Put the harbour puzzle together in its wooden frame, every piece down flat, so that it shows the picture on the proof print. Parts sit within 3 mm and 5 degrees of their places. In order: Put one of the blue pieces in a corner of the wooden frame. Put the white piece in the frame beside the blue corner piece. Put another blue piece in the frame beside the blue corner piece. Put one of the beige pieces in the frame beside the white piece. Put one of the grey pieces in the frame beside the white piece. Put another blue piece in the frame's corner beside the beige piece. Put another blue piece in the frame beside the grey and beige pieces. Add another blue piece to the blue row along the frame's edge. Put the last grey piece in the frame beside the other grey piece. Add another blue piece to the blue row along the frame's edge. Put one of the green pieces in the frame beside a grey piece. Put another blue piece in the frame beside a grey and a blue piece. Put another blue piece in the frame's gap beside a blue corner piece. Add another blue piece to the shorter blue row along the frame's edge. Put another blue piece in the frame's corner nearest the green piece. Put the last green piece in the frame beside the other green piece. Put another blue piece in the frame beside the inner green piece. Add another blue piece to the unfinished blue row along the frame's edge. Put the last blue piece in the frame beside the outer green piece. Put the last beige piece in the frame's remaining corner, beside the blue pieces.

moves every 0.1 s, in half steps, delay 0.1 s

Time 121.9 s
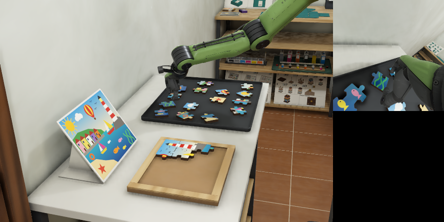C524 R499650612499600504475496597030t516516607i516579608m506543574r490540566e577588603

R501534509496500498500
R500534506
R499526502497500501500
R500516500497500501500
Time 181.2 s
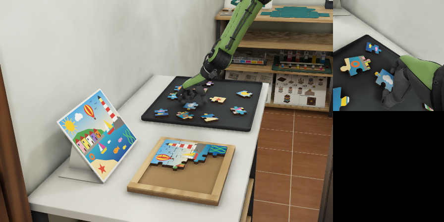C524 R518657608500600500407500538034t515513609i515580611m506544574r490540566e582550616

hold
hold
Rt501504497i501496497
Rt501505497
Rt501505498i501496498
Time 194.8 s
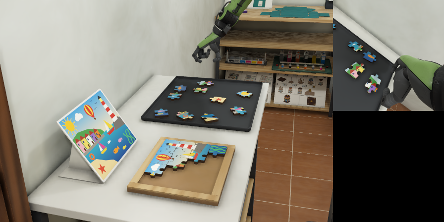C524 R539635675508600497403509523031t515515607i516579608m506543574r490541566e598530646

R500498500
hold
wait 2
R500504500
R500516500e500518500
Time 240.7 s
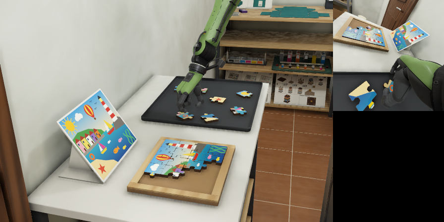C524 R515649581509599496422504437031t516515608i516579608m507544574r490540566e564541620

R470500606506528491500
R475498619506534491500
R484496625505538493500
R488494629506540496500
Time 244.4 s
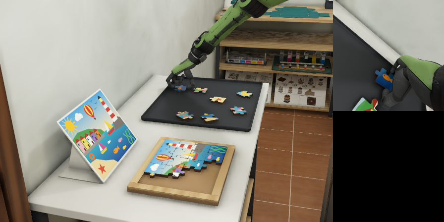C524 R509658658500600500401500515034t516513610i515580611m507544574r490540566e578563624

Ri501495497
R500498500t501505497
Rt501504499i500500499
Rt500504499i500498499
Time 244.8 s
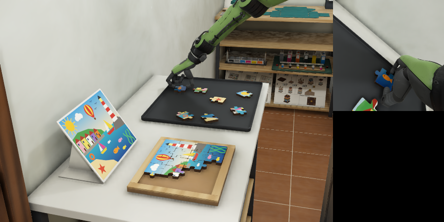C524 R509658658500600500401500515028t516518607i516577608m507544574r490540566e578562624

Rt500505499i501496499m500500497r500500498
Ri501494499r500500497
Rt500505499m500500497
Rt500506499i501493498m500500497r500500497
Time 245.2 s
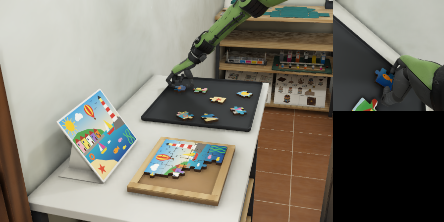C524 R509658658500600500401500515027t516518607i516577608m507544571r490540563e578562624

Rt500507499m500500497r500500497
Ri501492498m500500497
Rt500509498m500500497r500500497
hold
R500500500i501491498m500500497r500501497
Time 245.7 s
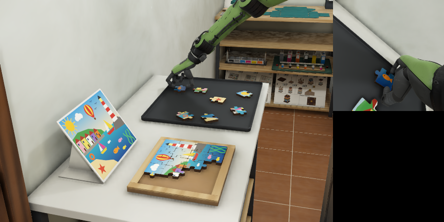C524 R509658658500600500401500515027t516518607i516577608m507544568r490540560e578562624

hold
Rm500500497
Rm500501498r500501499
hold
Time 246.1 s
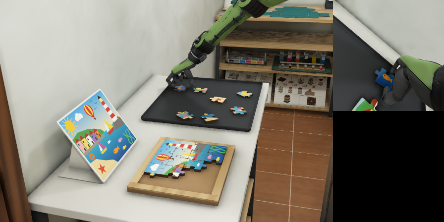C524 R509658658500600500401500515028t516518607i516577608m507545563r490542557e578562624

hold
R499494502499500497500r499501499
R499486502500500496500
R500478500499500493500
R498470495497498492500
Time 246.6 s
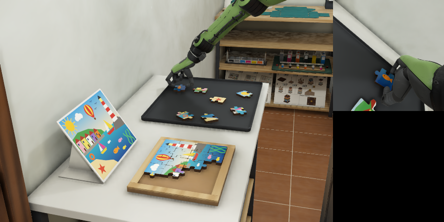C524 R509656658502600500401502515028t516518607i516577608m507545563r489543556e576559625

R485468474497490492500
R468468450497480490500
R462470424498472488500
R461474404497468486500
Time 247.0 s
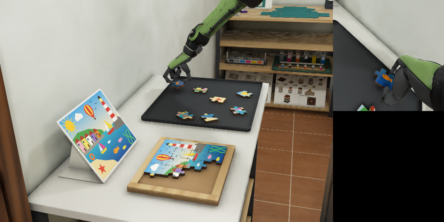C524 R505649651509600498401509505028t516518607i516577608m507545563r489543556e569550623

R463484390497468490500
R465494384497474497500
R466498382497480503500
R467502381497486507500
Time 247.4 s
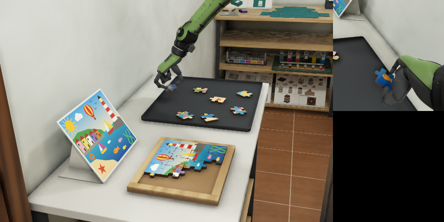C524 R496646626515599499403515483028t516519607i516577608m507545563r489543556e560543617

R468506383498494514500
R471504385498502521500
R480502390498512525500
R490498399499518530500
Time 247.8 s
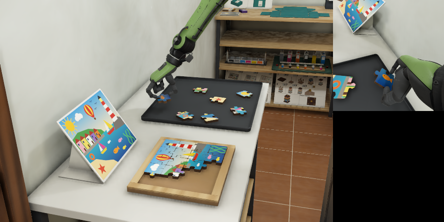C524 R489647601503600499402502481028t516519607i516577608m507545563r489543556e557542614

R502496410498524527500
R515494420497528523500
R529494428499532519500
R541496430498536514500
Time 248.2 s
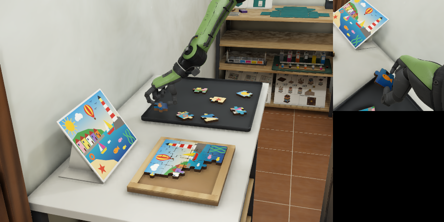C524 R489647584485599499401485497028t516519607i516577608m507545563r489543556e560549616

R549498433496540509500
R552496435495544502500
R557494435495546496500
R559494435496546490500
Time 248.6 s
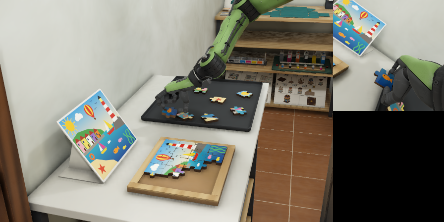C524 R501646567479598502407479531028t516519607i516577608m507545563r489543556e573575613

R557492439497542486500
R553490444498538484500
R545492453498530484500
R537494463499522487500
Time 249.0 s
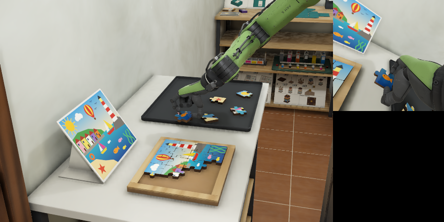C524 R514644554490599504419490558028t516519607i516577608m507545563r489543556e578592599

R521496480499512491500
R507498494
hold
hold
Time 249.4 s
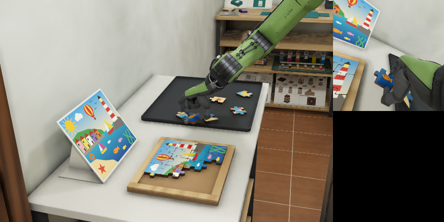C524 R518643550496600504424494564028t516519607i516577608m507545563r489543556e578594595

hold
hold
hold
R499500502
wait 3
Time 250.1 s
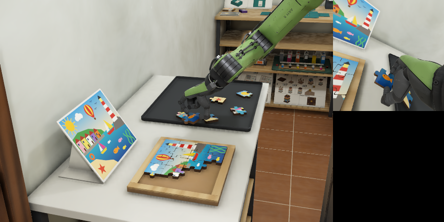C524 R517643550496600504424494564028t516519607i516577608m507545563r489543556e578594595

B500500504
B500500515
B500500532
R500498496 B500500547
B500500558
